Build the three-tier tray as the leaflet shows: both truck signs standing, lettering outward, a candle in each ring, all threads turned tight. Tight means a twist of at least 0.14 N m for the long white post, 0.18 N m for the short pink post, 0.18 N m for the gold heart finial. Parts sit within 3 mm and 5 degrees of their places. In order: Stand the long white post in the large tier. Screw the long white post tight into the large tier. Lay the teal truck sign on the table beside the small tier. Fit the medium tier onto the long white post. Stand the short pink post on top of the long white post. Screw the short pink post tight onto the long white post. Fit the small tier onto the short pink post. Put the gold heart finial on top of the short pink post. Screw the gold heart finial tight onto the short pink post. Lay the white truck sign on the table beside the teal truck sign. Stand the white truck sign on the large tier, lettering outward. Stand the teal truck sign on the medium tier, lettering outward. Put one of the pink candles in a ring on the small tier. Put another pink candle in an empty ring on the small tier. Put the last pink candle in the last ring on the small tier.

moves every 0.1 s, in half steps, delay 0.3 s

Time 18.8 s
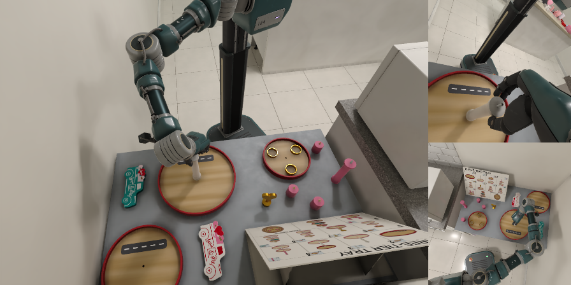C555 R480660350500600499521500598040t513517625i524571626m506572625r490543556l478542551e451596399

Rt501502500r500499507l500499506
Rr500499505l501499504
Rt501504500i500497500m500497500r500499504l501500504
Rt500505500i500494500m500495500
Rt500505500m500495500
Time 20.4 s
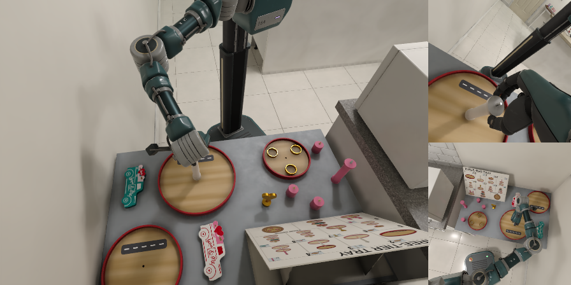C555 R480660350500600500500500600032t515519624i524567626m506566626r490540565l479539558e453597397

R499500502500596500500r500501498
R499500502500604500500t503507499i499495499r500501498l501501498
R499500504498606499500t503508499r500501498l501501498
R499500504498608499500m500496498r500501498
R499498504500608500500t504508499r500501498l500500498
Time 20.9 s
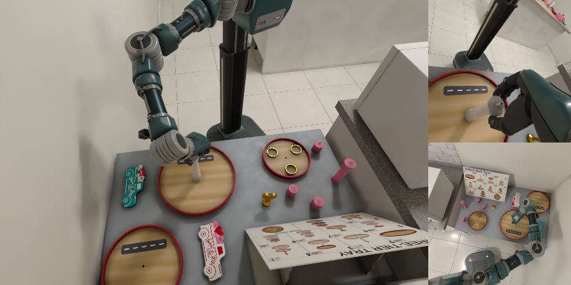C555 R480660350500600500563500577032t513520624i524567626m506565625r490541561l478540555e446596404

R501498504501608498500
R500498506498606499500
R500498506498606499500e463452570
R502500507500604500500
R504500508499588497500
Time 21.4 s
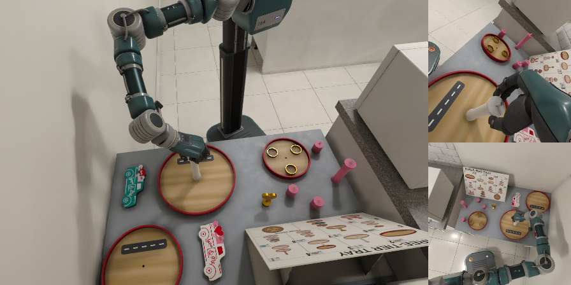C555 R480660349499600500600501493032t513519624i524567626m506565625r490542558l479541552e433584420

R504500508498570499500
R504498506500560500500
R504498506500556500500
R506500506500550500500t505508499i499495499m500497499r499501499
R508500507500546500500
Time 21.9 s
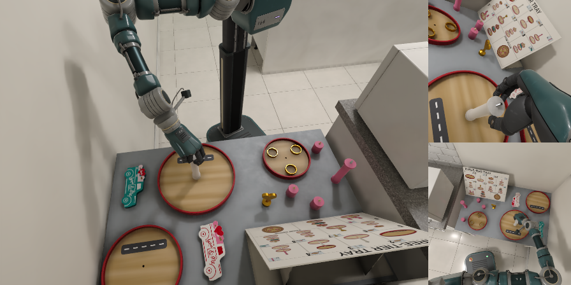C555 R479660349499600500569501428032t514519624i524567626m506565625r490542558l479541552e430574431

R509498505500544500500e500500500
R507498505498544499500e497512503
R505500504498550499500e496522501
R503500503500564500500
R506498502500576500500
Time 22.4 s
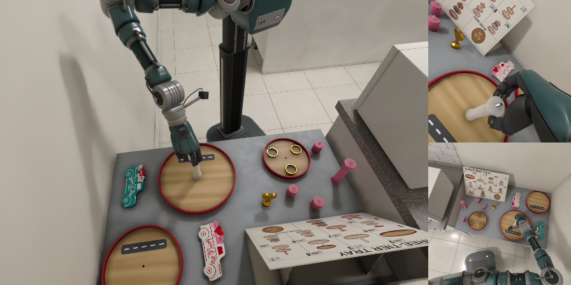C555 R479660350500600501533501406032t515519624i524566626m506565625r490543558l478541552e430570431

R506498500500588500500
R506498500499598502500
R504498499499606502500
R503498499499608502500
R503498499499608502500
